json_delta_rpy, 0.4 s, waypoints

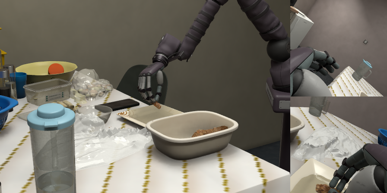R 365 -697 900, 33 10 -94, 73 -66 19, 1, tips 16 35 139, 21 51 140, 4 51 140, -12 47 136, -27 50 121. L 534 39 1111, -2 -98 -21, -99 4 -13, 114, tips 15 24 137, 21 -109 141, 4 -109 141, -13 -110 136, -28 -111 118. Camera 2137 -490 1443, -95 -13 -29, -13 99 -1

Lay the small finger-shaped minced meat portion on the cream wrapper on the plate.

{"right": {"position": {"x": -10.7, "y": -4.4, "z": -3.3}, "rotation": {"roll": -0.3, "pitch": 2.1, "yaw": -0.7}, "grip": 0.00, "thumb": {"thumb_x": 0.0, "thumb_y": 2.1, "thumb_z": -0.8}, "index": {"index_x": -0.2, "index_y": -2.2, "index_z": -0.9}, "middle": {"middle_x": 0.1, "middle_y": -0.3, "middle_z": -0.8}, "ring": {"ring_x": 0.0, "ring_y": 0.2, "ring_z": 0.0}}, "left": {"position": {"x": -0.4, "y": 0.7, "z": 0.3}, "rotation": {"roll": 0.0, "pitch": -0.1, "yaw": 0.0}}}
